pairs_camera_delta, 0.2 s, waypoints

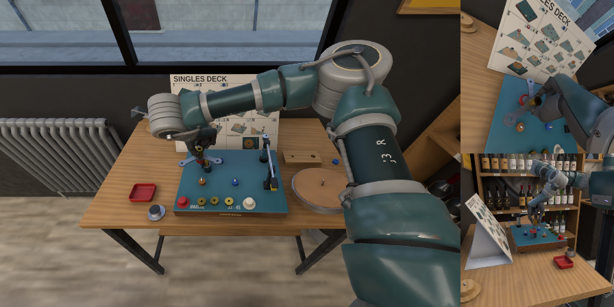R -95 -7 565, 1 70 71, 37 -66 65, 6, tips 15 33 124, 15 63 126, 6 45 63, -10 42 56, -22 41 51. Base. Camera 1345, 0 -70 -71

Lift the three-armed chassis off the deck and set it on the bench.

position x=-50 y=-14 z=+14 rotation rx=+0.1 ry=-5.7 rz=-5.7 grip=-6 thumb thumb_x=+1 thumb_y=+15 thumb_z=-4 index index_x=+2 index_y=-15 index_z=-5 middle middle_x=+0 middle_y=+0 middle_z=+0 ring ring_x=+0 ring_y=+0 ring_z=+0 little little_x=+0 little_y=+0 little_z=+0 | base forward=+0 left=+0 turn_left=+0.0
